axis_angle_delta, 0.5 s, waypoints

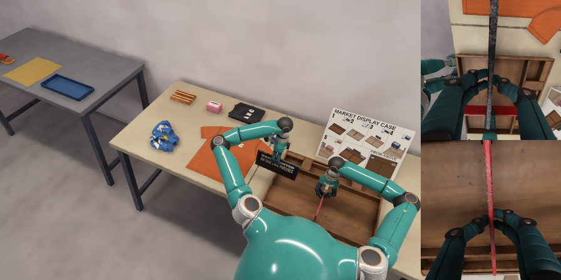R 469 -24 887, 0 0 -100, 0 100 0, 2, tips 0 -9 145, 12 10 146, -12 10 147. L 461 236 1020, 0 0 -100, 100 -1 0, 2, tips 0 8 145, 12 -11 146, -12 -10 146. Base. Camera -577 25 2176, 61 35 -71, 48 -88 -1

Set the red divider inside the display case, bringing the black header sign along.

right position: -0.1 0.0 -0.5; rotation: 0.78 -0.63 0.02 0.2; gripper: 0.0; thumb: 0.0 2.4 -1.3; index: 0.0 -2.1 -1.1; middle: 0.0 -2.1 -1.1
left position: 0.0 0.0 0.0; gripper: 0.0; thumb: 0.0 -2.3 -1.3; index: 0.0 1.9 -1.0; middle: 0.0 1.9 -0.9
base: 0.0 0.0 0.0
